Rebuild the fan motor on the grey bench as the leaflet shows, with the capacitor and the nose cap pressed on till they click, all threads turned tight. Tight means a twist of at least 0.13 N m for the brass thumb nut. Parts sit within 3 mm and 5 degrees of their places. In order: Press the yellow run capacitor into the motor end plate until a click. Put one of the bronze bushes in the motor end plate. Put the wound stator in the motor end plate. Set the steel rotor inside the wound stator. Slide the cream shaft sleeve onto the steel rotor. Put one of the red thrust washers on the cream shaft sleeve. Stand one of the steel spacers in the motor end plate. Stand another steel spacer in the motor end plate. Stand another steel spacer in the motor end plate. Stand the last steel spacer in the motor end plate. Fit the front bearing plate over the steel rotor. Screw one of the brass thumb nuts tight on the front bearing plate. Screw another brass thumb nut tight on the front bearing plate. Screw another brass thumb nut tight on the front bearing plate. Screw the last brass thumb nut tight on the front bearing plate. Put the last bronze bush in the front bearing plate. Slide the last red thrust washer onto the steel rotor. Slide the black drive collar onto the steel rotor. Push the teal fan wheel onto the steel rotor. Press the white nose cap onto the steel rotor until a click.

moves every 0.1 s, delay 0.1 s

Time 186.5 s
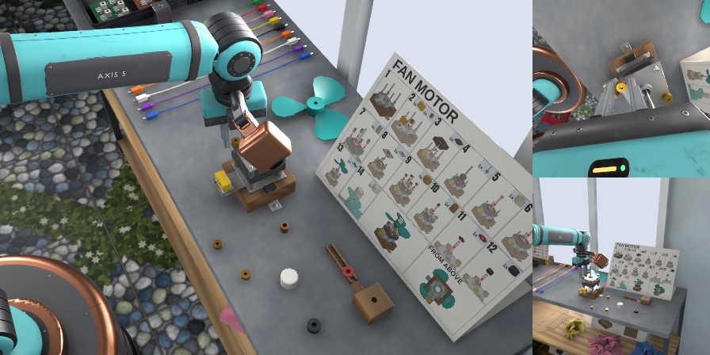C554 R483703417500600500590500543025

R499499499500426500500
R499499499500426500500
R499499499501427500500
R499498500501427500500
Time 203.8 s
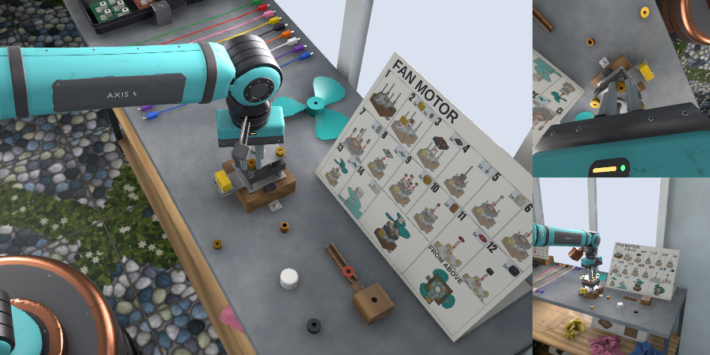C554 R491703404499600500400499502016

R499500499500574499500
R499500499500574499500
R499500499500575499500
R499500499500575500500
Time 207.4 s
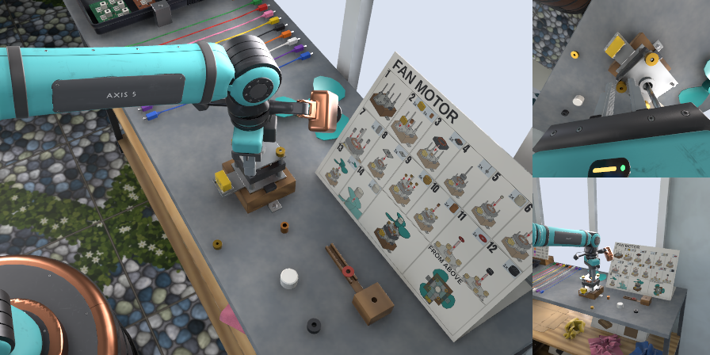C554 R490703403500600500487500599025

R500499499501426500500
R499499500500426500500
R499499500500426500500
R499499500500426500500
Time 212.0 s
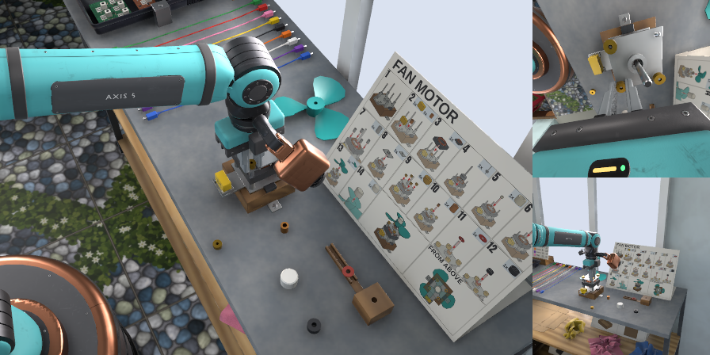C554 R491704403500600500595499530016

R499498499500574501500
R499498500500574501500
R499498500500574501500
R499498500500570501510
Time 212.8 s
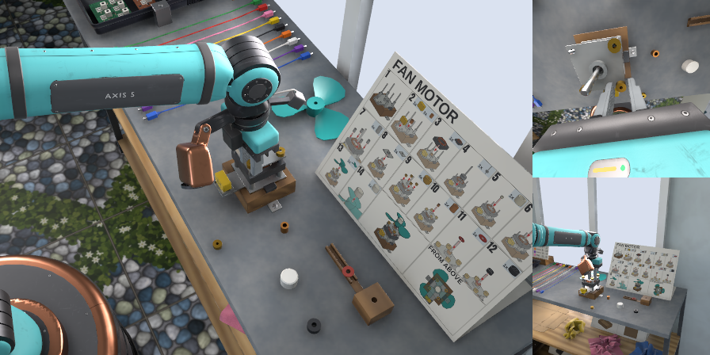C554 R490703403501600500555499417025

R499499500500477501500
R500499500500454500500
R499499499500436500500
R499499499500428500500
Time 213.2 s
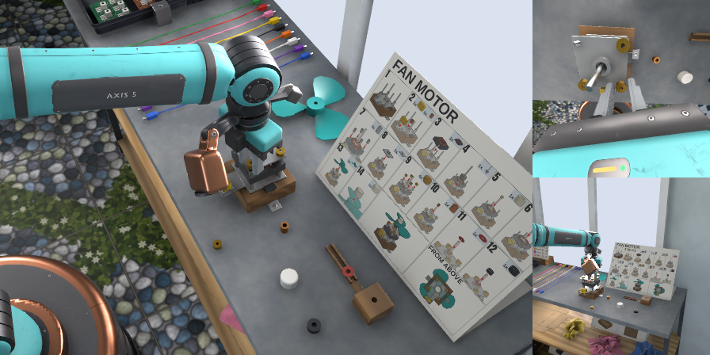C554 R491703403500600500577500436025

R499499499500426500500
R499499500500426500500
R499499500500426500500
R499499500500426499500
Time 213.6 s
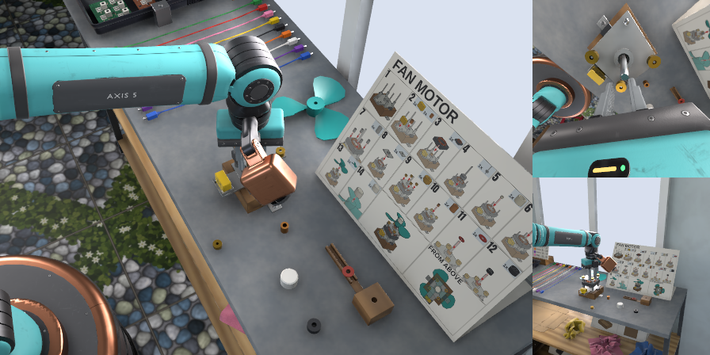C554 R491704403500600500599500513025

R499499500500426499500
R499498499501426499500
R499498499500426500500
R499499499500426500500
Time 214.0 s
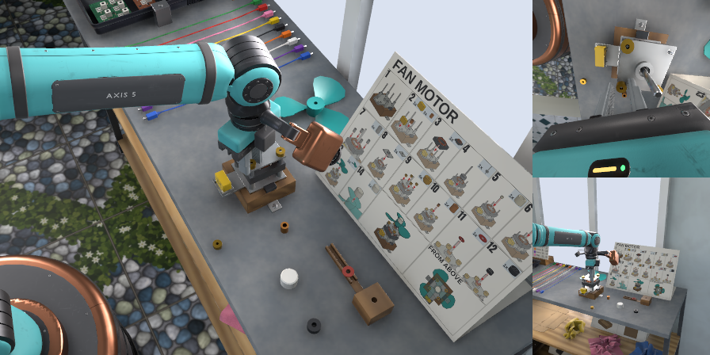C554 R490703403500600500556500583025

R499499500500426500500
R499499500501426500500
R500499499501427500500
R500499499501427500500
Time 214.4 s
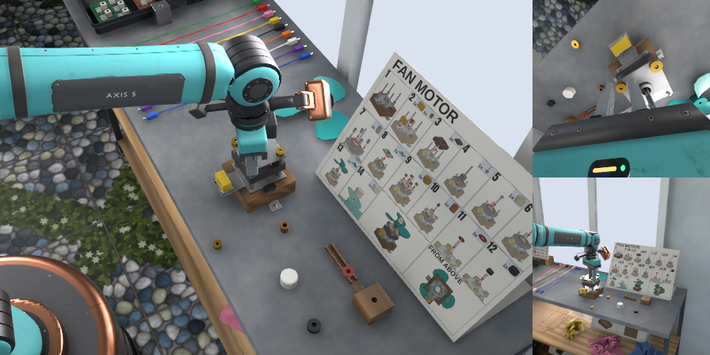C554 R490703403500600500476500597025

R500499499500427500500
R499499500500426500500
R499499500500426500500
R499499500500426500500
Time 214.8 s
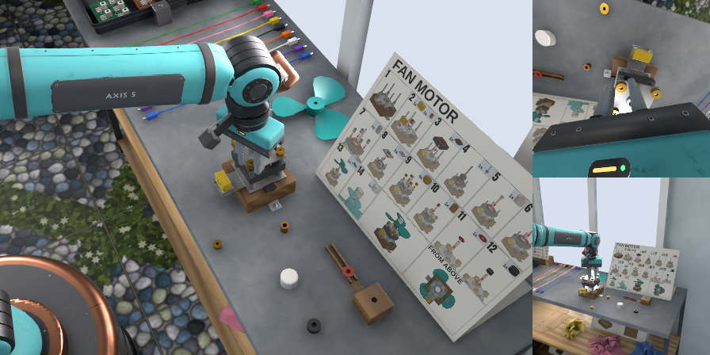C554 R491704403500600500412501548025

R499499499500426501500
R499499499500426501500
R499499499500426501500
R500498500500426500500
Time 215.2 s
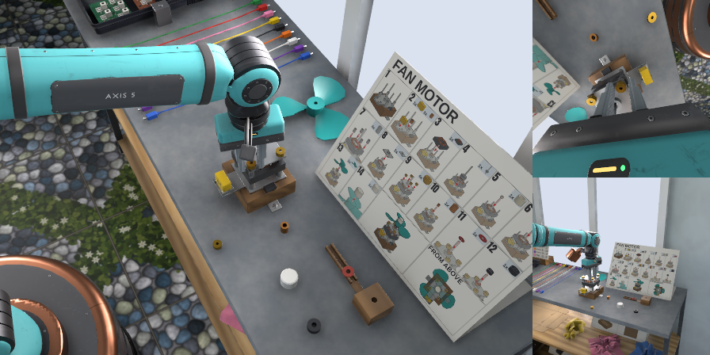C554 R490704403500600500406500467025

R499498500500427500500
R499498500500427500500
R499499499499427500500
R500499499499430500500
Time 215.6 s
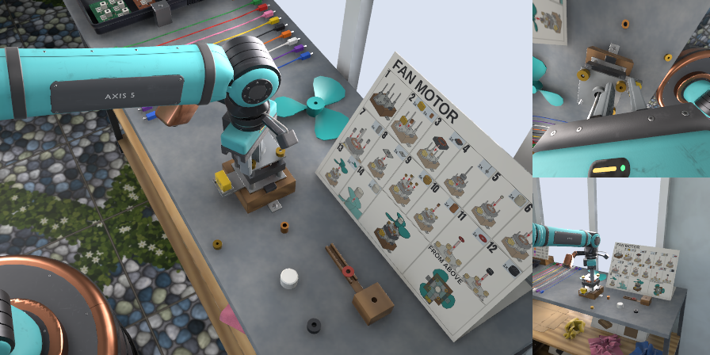C554 R490703403500600501461501408025

R500499499499449500500
R499499500
R499499500500490500500
R499499500500498500475
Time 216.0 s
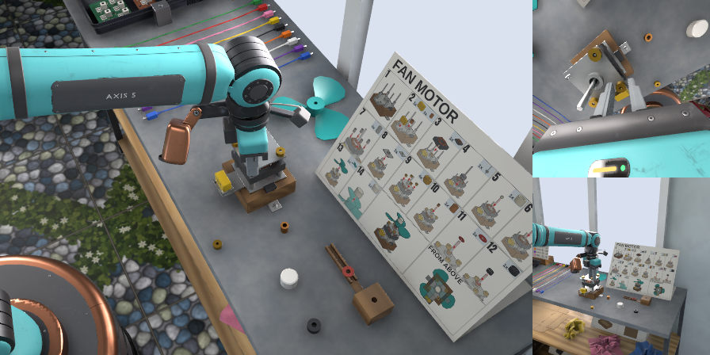C554 R491703403500600500515500401025

hold
hold
hold
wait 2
R499499499500523500500
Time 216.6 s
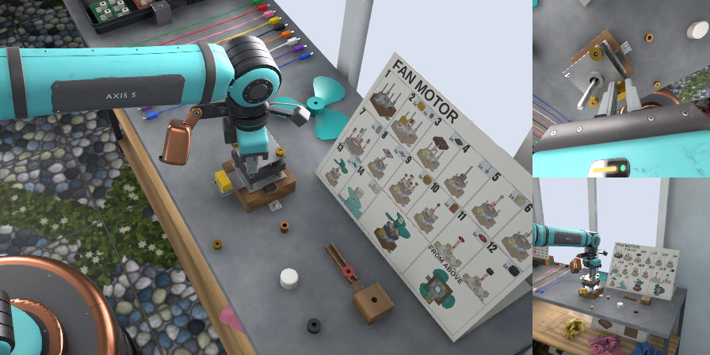C554 R491703403500600500515500401016

R499499499500547500500
R499499499500566500500
R499499499500572500500
R499499499500573500500
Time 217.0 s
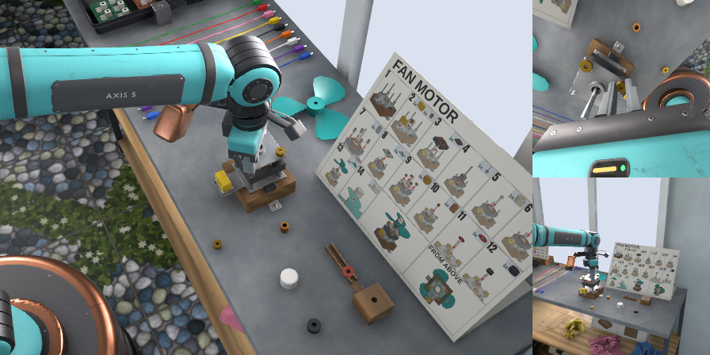C554 R491703403500600500457500410016

R499499499500574500500
R499499499500574500500
R499499499500574500500
R499499499500574499500
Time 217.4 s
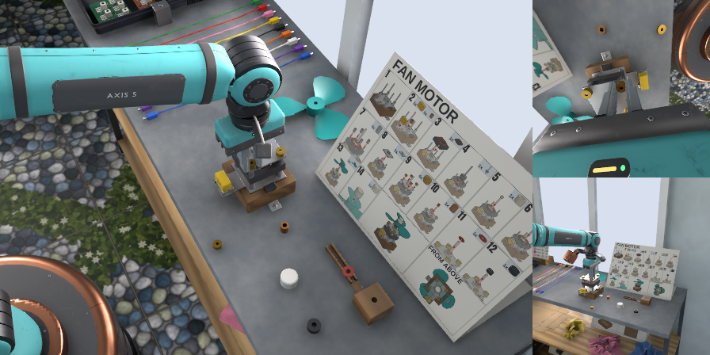C554 R491703403500600500404500471016

R499499499500574499500
R499499499500574499500
R499499499500574499500
R499499499500574499500
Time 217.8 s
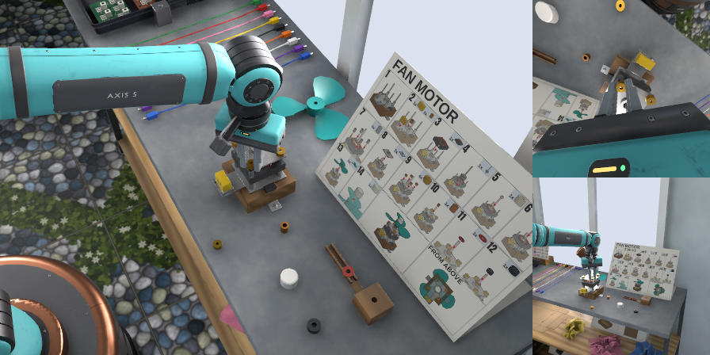C554 R491704403500600500409500542016

R499499499500574499500
R499499499500574499500
R499499499500574499500
R499499499500574500500
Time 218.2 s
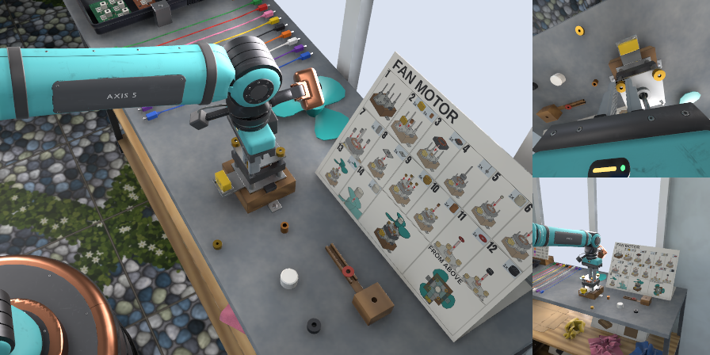C554 R491704403500600500471500596016

R499498499500573500500
R499498499500573500500
R499498499499574500500
R499498499499574500500
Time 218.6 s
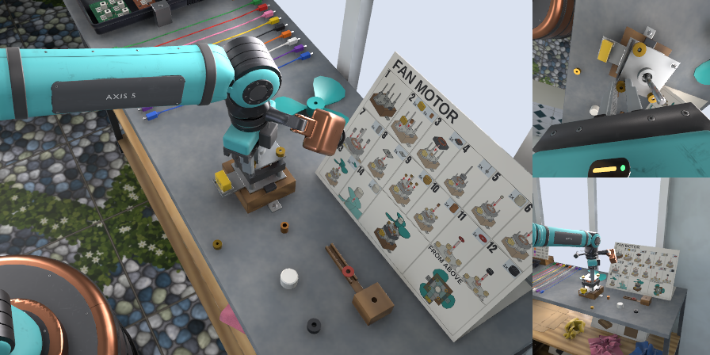C554 R491704403500600501551499586016

R499498499499574500500
R499498499500574500500
R499498499500574500500
R499498499500574501500
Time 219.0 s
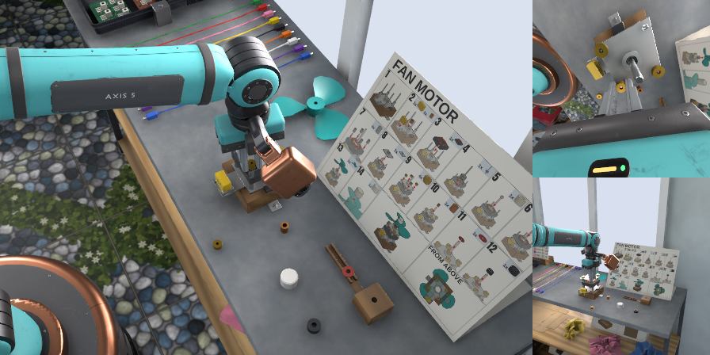C554 R491704403501600500598499519016

R499498499500574501500
R499498499500574501500
R499498499500570500510
R499498499500550500509
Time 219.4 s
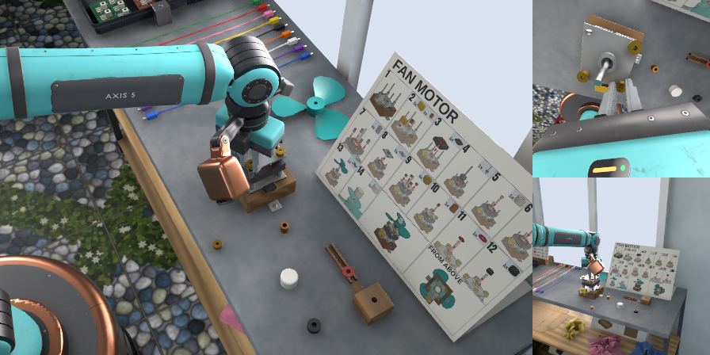C554 R491704403501600500580499440016

R499498499500528500500
hold
hold
hold
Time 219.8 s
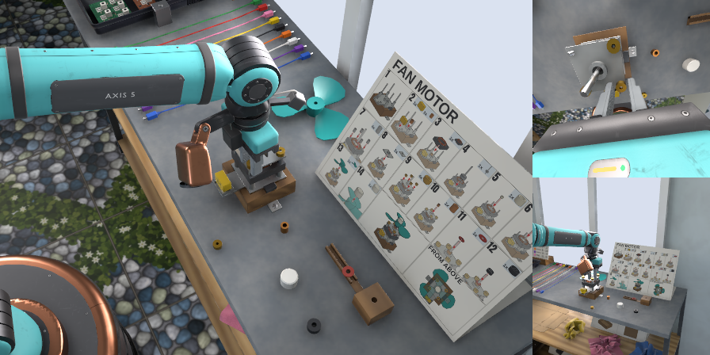C554 R490703403501600500555499416025

R499499500500495501500
R499499500500476500500
R499499500500454500500
R499499500500436500500
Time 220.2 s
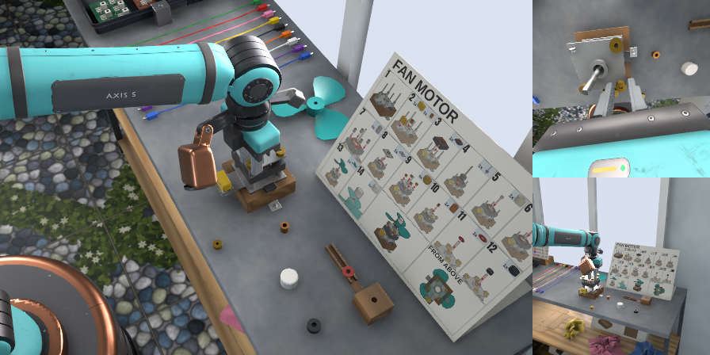C554 R490703403500600500565500424025

R499499500500429500500
R500499500500426500500
R499499499500426500500
R499499499500426500500
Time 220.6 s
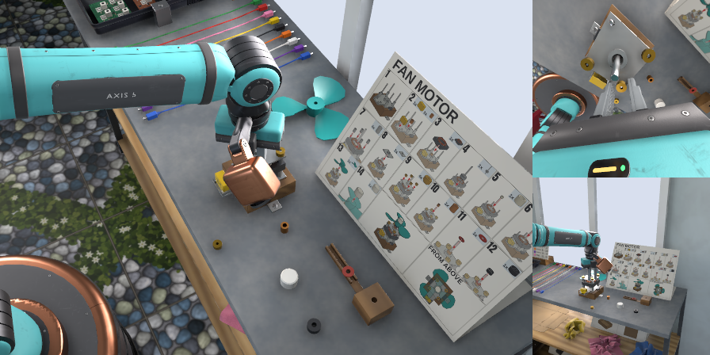C554 R491703403500600500600500503025

R499499499500426500500
R499499500500426499500
R499499500501426499500
R499498500501426499500
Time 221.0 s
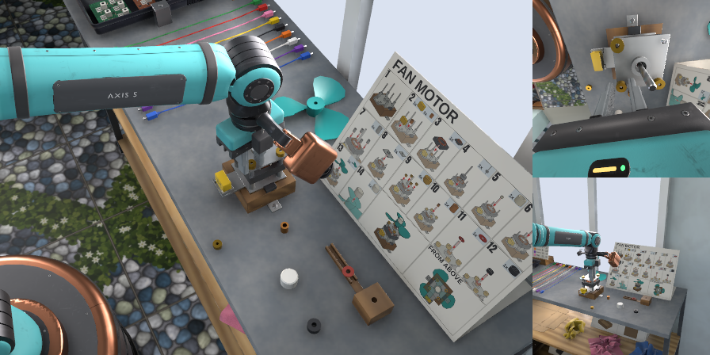C554 R491704403500600500572501569025

R499498499500427500500
R500499499500427500500
R499499499500426500500
R499499499501426500500
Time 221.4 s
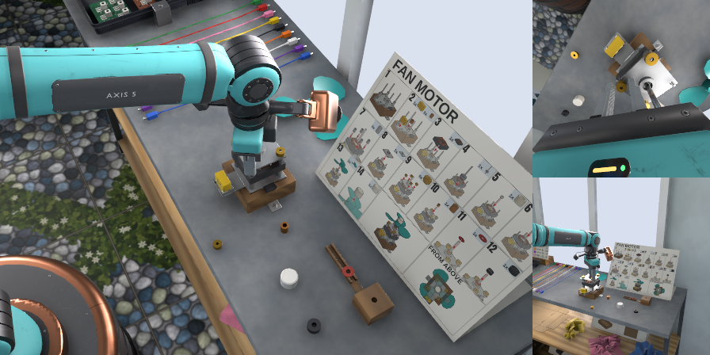C554 R491703403500600499498501600025

R499499499501426500500
R499499499500426500500
R500499500500426500500
R499499500500426500500
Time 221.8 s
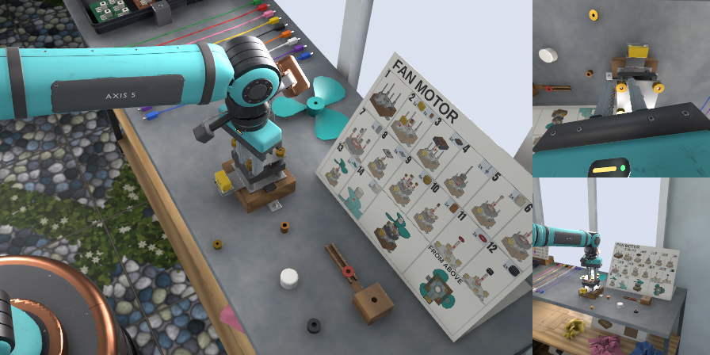C554 R490704403500600500418501557025

R499499500500427501500
R499499499500427501500
R500499499500427501500
R500499499500426500500
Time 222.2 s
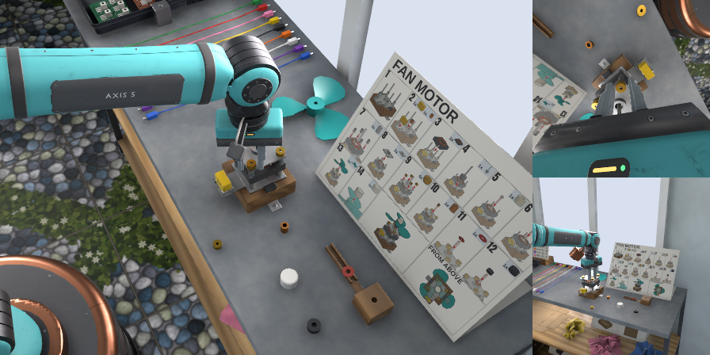C554 R490704403500600500403500477025

R500499500500426500500
R499498500500426500500
R499498500500426501500
R499499500500426501500
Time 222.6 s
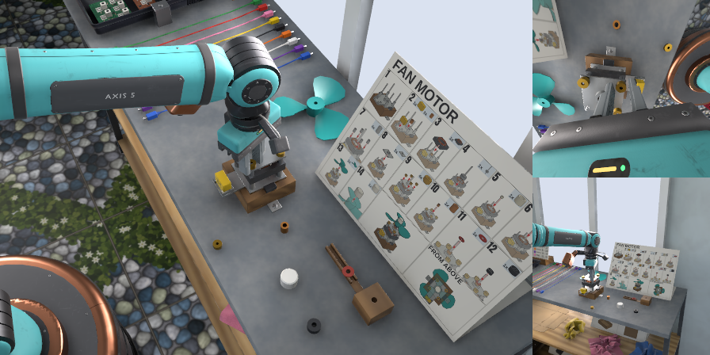C554 R491703403501600500443501418025

R499499499499430500500
R499499499499450500500
R499499499499472500500
R499499500
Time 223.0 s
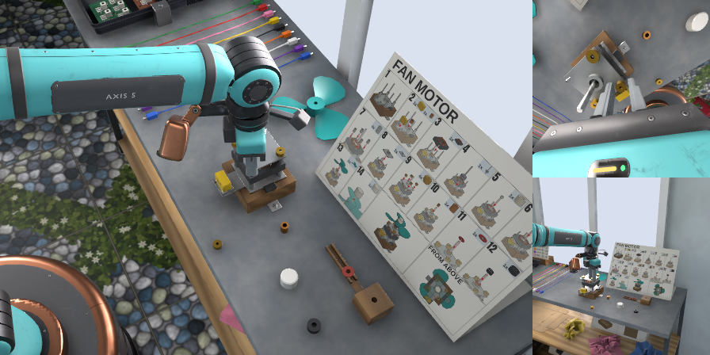C554 R490703403500600500511500401025

R499499500500498500475
hold
hold
hold
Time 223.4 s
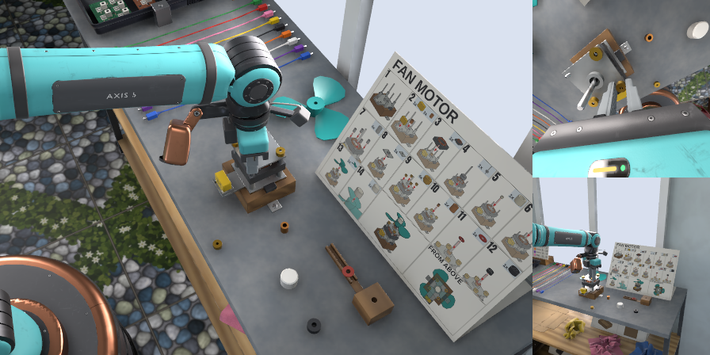C554 R491704403500600500516500401017

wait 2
R499498499500523500500
R499498499500547500500
R499498499500566500500
R499498499500572500500
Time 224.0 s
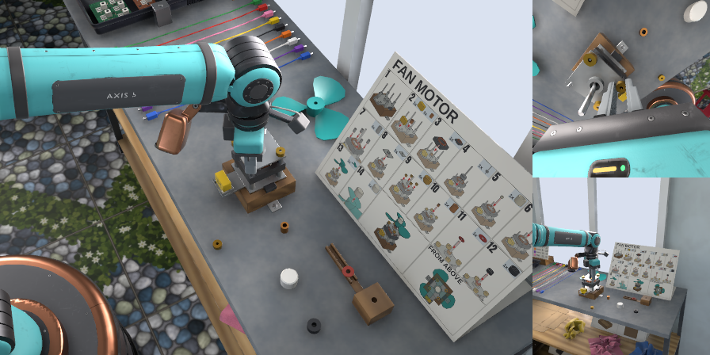C554 R491704403500600500487500401017

R499498499500574500500
R499498499500574500500
R499498499500574499500
R499498499500574499500
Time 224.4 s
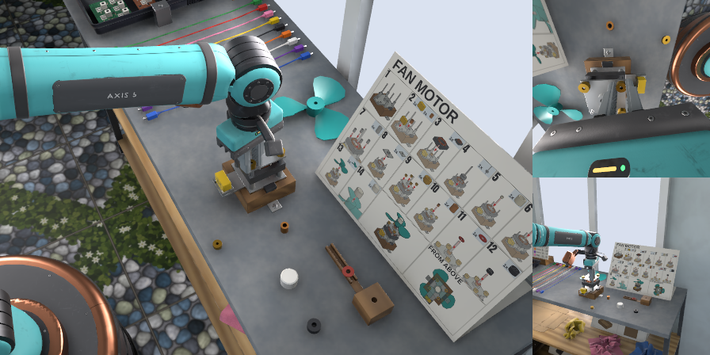C554 R491704403500600500418500443017

R499498499500575499500
R499498499500575499500
R499498499500574499500
R499498499500574499500
